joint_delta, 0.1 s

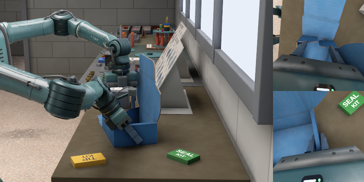R joints 73 34 -93 105 -144 75 -103, 535 -113 824, 61 -3 -79, 4 -100 7, 15. L joints 99 22 -109 80 -79 75 -35, 522 94 877, 1 -1 -100, 100 -1 1, 74. Torso joints 337. Base. Camera 254 -1441 1305, 20 95 -23, 98 -21 0

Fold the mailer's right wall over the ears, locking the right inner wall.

R474476471469437498533499 L482496488495489486493501 T497
